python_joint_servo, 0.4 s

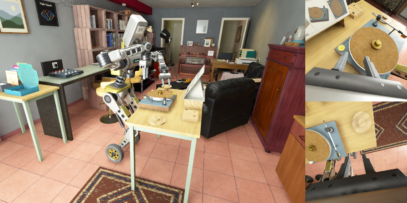R joints 121 68 -95 121 -66 105 51, 329 -271 303, -2 1 -100, 8 -100 -1, 36. L joints 104 82 -128 141 -118 28 14, 348 165 135, 42 -58 -70, -81 -59 0, 48. Torso joints 292. Base. Camera 837 -1321 581, -36 85 -37, 92 40 2
right.servo_j([2.114, 1.186, -1.651, 2.114, -1.150, 1.829, 0.894])
right.gripper.move(0.036)
left.servo_j([1.811, 1.431, -2.228, 2.456, -2.064, 0.494, 0.238])
left.gripper.move(0.048)
torso.move(0.292)
base.move(0.000, 0.000, 0.000)

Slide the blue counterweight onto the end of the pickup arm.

right.servo_j([2.115, 1.185, -1.651, 2.114, -1.149, 1.830, 0.895])
left.servo_j([1.667, 1.619, -2.325, 2.377, -1.949, 0.341, -0.188])
left.gripper.move(0.049)
